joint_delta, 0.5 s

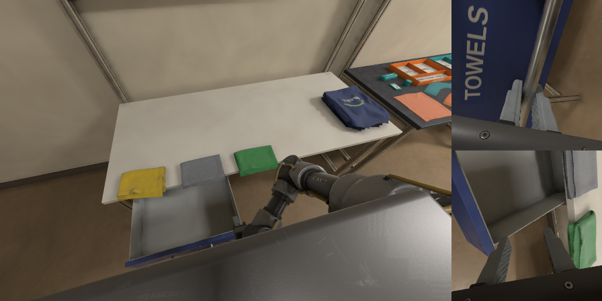R joints 43 10 -131 121 -18 -115 58, 243 -93 894, 69 0 -72, 72 -1 69, 44. L joints -33 -6 -15 60 17 37 -88, 191 145 705, 91 -1 -42, -42 0 -91, 14. Torso joints 918. Base. Head -14 54. Camera 121 -19 1603, 56 -14 -81, -25 -97 0

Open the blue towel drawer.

L481499500505505502502496 B500500500 E500500
